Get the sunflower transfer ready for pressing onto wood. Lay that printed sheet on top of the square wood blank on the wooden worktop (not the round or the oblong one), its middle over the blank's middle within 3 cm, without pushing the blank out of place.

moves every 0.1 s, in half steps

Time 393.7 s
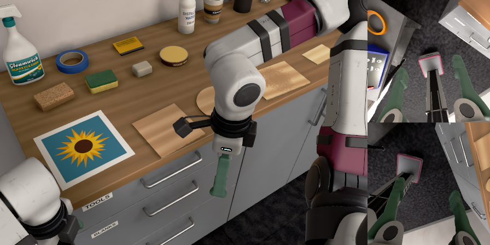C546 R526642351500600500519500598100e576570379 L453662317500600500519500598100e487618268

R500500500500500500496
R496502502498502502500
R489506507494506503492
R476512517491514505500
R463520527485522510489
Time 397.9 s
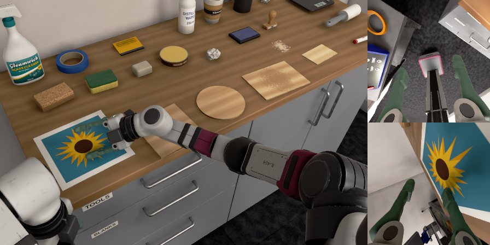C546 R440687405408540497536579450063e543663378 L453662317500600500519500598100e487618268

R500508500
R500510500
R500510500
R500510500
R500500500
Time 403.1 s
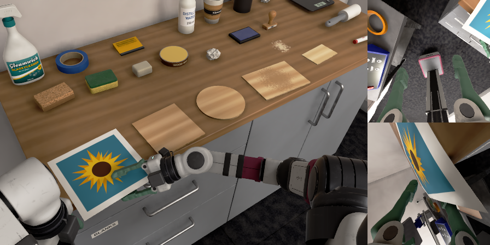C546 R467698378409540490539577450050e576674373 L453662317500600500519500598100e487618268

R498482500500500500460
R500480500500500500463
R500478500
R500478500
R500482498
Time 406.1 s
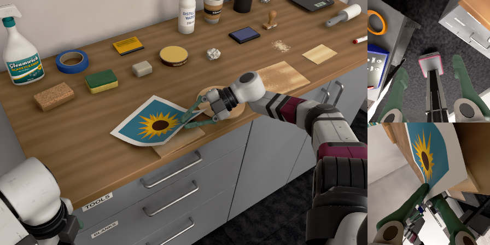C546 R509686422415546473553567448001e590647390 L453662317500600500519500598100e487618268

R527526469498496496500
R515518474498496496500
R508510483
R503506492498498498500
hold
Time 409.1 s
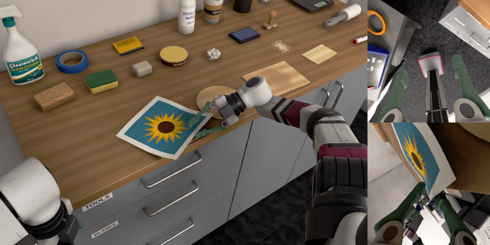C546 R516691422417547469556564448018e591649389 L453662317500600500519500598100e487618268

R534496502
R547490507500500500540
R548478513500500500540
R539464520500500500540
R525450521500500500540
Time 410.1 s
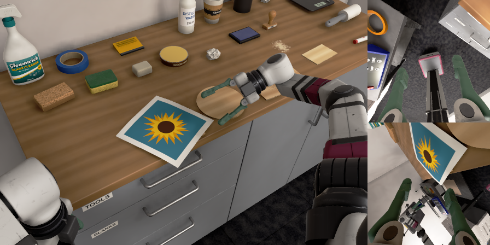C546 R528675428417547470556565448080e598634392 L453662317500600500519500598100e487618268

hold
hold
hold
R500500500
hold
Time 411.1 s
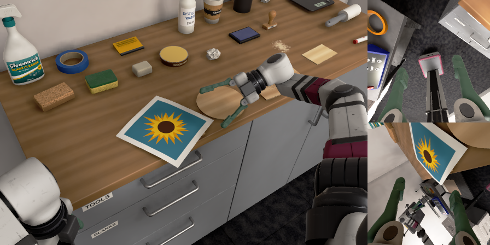C546 R528675428417547470556564448100e598634392 L453662317500600500519500598100e487618268

hold
hold
hold
hold
hold
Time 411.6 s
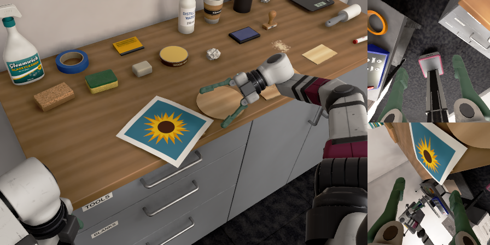C546 R528675428417547470556564448100e598634392 L453662317500600500519500598100e487618268

done
